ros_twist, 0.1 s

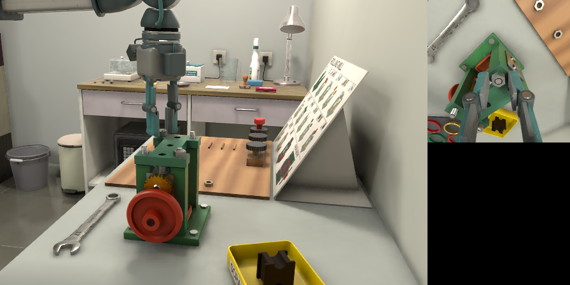R 751 97 166, 0 0 -100, 65 76 0, 25. Base. Camera 931 -569 336, -13 95 -28, 99 14 3

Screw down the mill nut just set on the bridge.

twist: {linear: {x: 0.000, y: 0.000, z: 0.000}, angular: {x: 0.00, y: 0.00, z: 0.00}}
gripper: {position: 0.000}
cmd_vel: {linear: {x: 0.000, y: 0.000}, angular: {z: 0.00}}
